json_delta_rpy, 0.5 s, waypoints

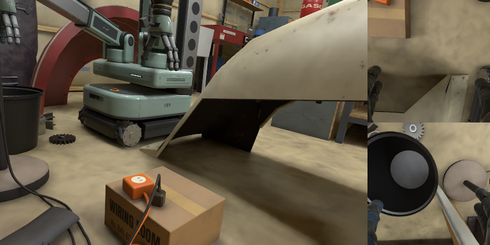R 667 53 454, 0 0 -100, 0 100 0, 126, tips 0 -75 146, 12 74 147, -12 74 147. L 376 561 429, 0 0 -100, 0 -100 0, 126, tips 0 75 145, 12 -74 147, -12 -74 147. Camera 937 1189 449, -73 -64 -24, -67 73 10

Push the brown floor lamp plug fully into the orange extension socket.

{"right": {"position": {"x": 0.1, "y": 0.0, "z": -0.1}}, "left": {"position": {"x": 18.4, "y": 30.9, "z": -30.8}, "rotation": {"roll": 1.5, "pitch": -6.7, "yaw": 4.7}, "grip": 0.85, "thumb": {"thumb_x": 0.0, "thumb_y": -12.0, "thumb_z": 0.0}, "index": {"index_x": 0.0, "index_y": 12.9, "index_z": 0.2}, "middle": {"middle_x": 0.0, "middle_y": 12.9, "middle_z": 0.2}}}
